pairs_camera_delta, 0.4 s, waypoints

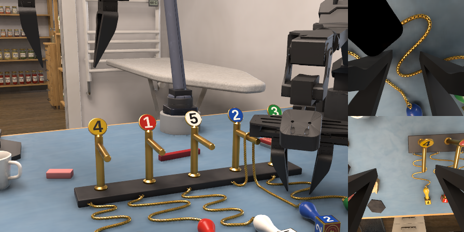R -139 -76 520, -5 97 26, 93 -4 36, 66. L 191 106 600, 3 95 30, 93 8 -35, 31. Camera 249, 0 -98 -22

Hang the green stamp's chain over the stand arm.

R: position x=+0 y=+0 z=+0 rotation rx=-0.1 ry=+0.0 rz=+0.0 | L: position x=+4 y=+2 z=-2 rotation rx=-0.3 ry=-0.1 rz=-0.2 grip=-31
